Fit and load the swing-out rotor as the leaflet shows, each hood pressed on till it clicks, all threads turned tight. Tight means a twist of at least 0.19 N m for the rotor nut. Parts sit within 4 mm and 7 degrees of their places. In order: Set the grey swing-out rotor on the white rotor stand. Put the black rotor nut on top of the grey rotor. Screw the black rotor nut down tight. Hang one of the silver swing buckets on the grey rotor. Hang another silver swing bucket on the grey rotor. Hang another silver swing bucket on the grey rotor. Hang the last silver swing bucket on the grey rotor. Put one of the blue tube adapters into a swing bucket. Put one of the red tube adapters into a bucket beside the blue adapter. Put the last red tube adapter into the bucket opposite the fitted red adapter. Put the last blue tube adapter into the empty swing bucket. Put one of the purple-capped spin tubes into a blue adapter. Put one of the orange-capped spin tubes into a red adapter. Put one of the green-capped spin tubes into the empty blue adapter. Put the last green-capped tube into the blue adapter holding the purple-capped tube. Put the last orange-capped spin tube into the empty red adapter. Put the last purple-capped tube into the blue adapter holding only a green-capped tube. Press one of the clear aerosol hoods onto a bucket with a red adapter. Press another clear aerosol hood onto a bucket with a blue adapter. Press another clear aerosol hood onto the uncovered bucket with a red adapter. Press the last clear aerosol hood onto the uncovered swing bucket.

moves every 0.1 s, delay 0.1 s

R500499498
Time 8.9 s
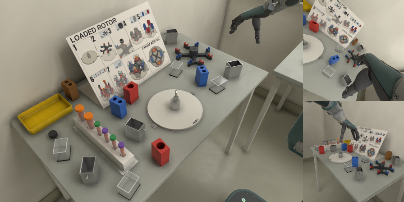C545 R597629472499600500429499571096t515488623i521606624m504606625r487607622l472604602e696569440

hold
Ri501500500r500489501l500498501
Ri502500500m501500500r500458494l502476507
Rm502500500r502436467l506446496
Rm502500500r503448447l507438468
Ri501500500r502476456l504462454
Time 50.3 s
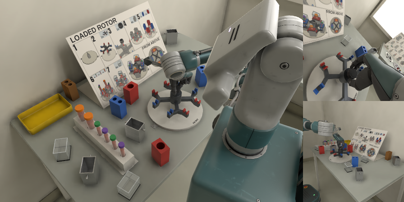C545 R525669436499600500541500591030t513522624i524567625m507568625r490543556l478542551e597612428

R501500498499449500500t501497500i500505500m500504500e545456471
R501499497500443500500t501493500i500509500m500509500r500498504l501498502
R501499497500442500500t500492500r500499504l501497503
R500499497500447500500t500496500r500498507l501498506
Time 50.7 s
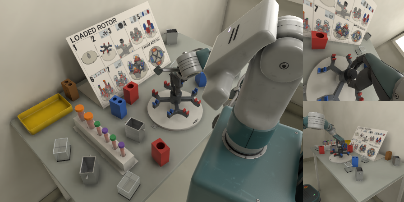C545 R525670436500600500480500598038t515519624i524573625m507572625r490542557l478541551e610599419

R500499498499456501500t500500501
R500500499499461501500t500502500r499500504l500500503
R500499500499465501500r500500502l500500502
R499499500500472501500r500500502l500500502
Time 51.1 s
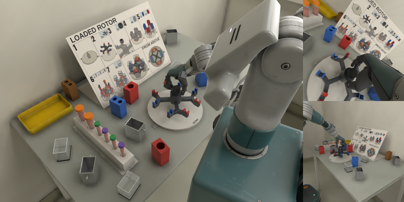C545 R525670435501600500423501563047t515516625i524577625m507578625r490541563l479539557e618584408

R499499499500478501500
R499499499500480500500e495494501
R499499500500481500500r500500501
R500500499500480501500
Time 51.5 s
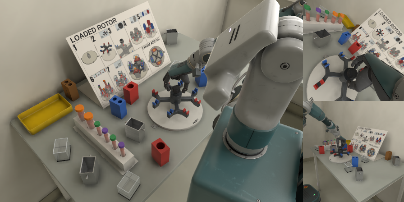C545 R525669436501600500404501529046t515517624i524577625m507578625r490541565l479539559e615578407

R500501498500476500500
R499500498500468500500
R499499498499463500500
R499499498499457500500
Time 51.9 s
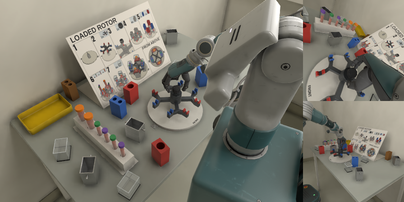C545 R525670436501600500400501497046t515517624i524577625m507578625r490541566l479539559e618588409

R499500498500449500500
R499500499500443500500
R500500500500441500500
R500500500500440500500t500505500i500495500m500495500
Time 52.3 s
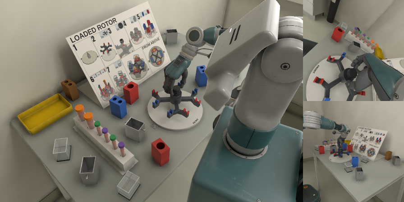C545 R525669435500600500427500432046t515517624i524577625m507578625r490541566l479539559e611602419

R501500499500440500500
R501500499500446499500i500495500m500495500
R501500500501456499500t500504500i500495500m500495500
R501500500501470499500t500504500i500495500m500495500
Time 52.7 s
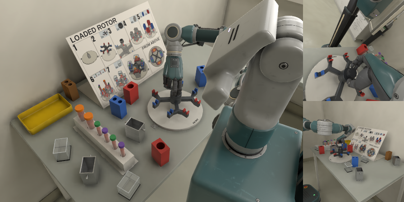C545 R525669435499600499503499400037t515521624i524573625m507573625r490541566l479539559e594614429

R501500499501486499500i500495500m500495500
Rt500504500i500499500m499500500
Rt500504500
Rt501506499i499496499m500496499r500500499
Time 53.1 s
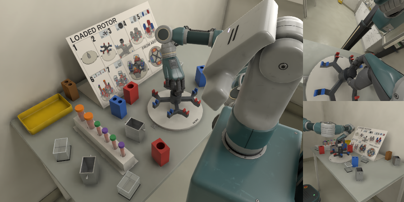C545 R525669435500600500530500405030t515524624i524570626m506569625r490541566l479539559e589617431

R500500499500506500500t502513497i499491498m500491498r500500497l500500498
R501500499500518500500t502520494i499487497m500488496l501500497
R501500499501533500500r500500497
R501500498501547500500t503520494i498487497m500488496r500500497l501501497
